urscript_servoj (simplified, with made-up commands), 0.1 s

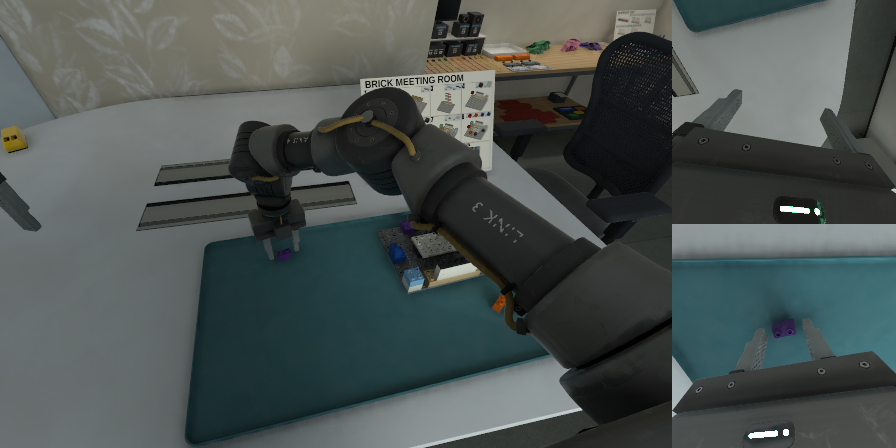R joints 96 -11 -126 51 -63 28 -34, 621 -18 33, 0 0 -100, 18 -98 0, 50. L joints 148 38 -132 115 -70 37 -138, 450 320 307, 0 0 -100, -90 43 0, 110. Torso joints 932. Base. Camera 130 -20 582, 69 -18 -70, -25 -97 0
right: servoj([1.6809, -0.1903, -2.2027, 0.8929, -1.1018, 0.4848, -0.5909])
right: rq_move(138)
left: servoj([2.5753, 0.6648, -2.3121, 2.0157, -1.2277, 0.6545, -2.4145])
left: rq_move(0)
set_torso([0.932])
set_base([0.000, 0.000, 0.0000])

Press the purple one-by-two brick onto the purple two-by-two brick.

right: servoj([1.6672, -0.1920, -2.2064, 0.8873, -1.0926, 0.4741, -0.5903])
left: servoj([2.5761, 0.6652, -2.3117, 2.0173, -1.2277, 0.6545, -2.4134])
set_base([0.000, 0.000, -0.0002])
